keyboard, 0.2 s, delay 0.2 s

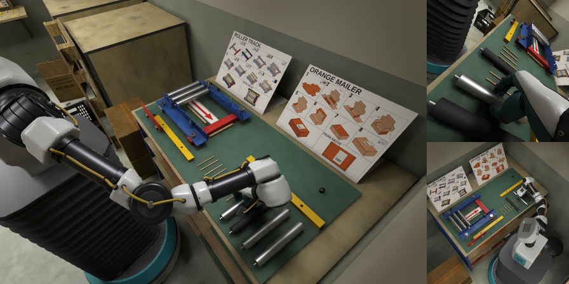R 59 730 389, 0 100 0, -57 0 82, 22, tips 15 29 124, 24 65 126, 6 66 125, -10 40 63, -21 39 57. Base. Camera 757, -5 73 68, 100 6 0

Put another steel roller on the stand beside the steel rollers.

> a3 r41 w9 x15 ring 0 0 -1
